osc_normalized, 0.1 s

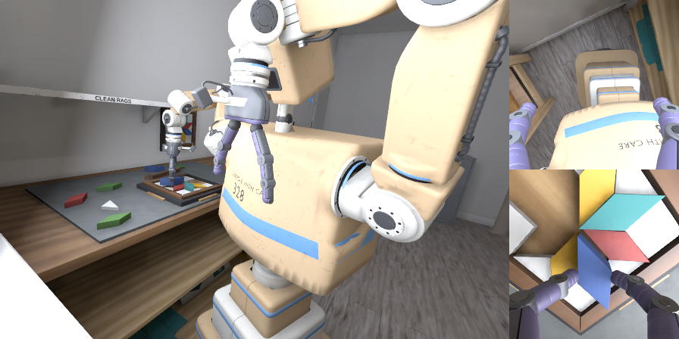R 124 -515 849, 1 0 -100, 42 91 0, 34, tips 0 -25 146, 0 25 147. L 227 96 1032, 0 0 -100, -1 -100 0, 126, tips 0 75 146, 0 -74 147. Base. Camera 449 401 1145, -62 -75 -24, -78 61 11

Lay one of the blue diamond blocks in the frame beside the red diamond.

[-0.002, -0.002, -0.008, 0.005, 0.003, 0.002, 0.70, 0.000, 0.000, 0.000, 0.000, 0.000, 0.000, 0.000, 0.000, 0.000, 0.000, 0.000, 0.000, -1.00, 0.000, 0.000, 0.000, 0.000, 0.000, 0.000, 0.000, 0.000, 0.000]
